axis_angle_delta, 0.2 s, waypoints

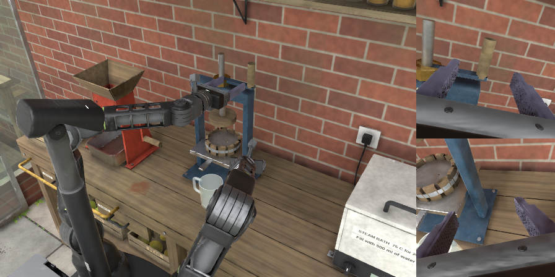R 636 -66 1121, 76 32 -57, 39 -92 0, 87. L 658 29 1415, 100 -6 -6, -6 -100 0, 79. Camera -348 -608 2038, 65 48 -58, 57 -82 -4

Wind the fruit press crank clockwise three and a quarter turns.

right position: 0.0 0.0 0.0
left position: 0.7 -0.5 0.5; rotation: 0.04 -0.75 0.66 1.5
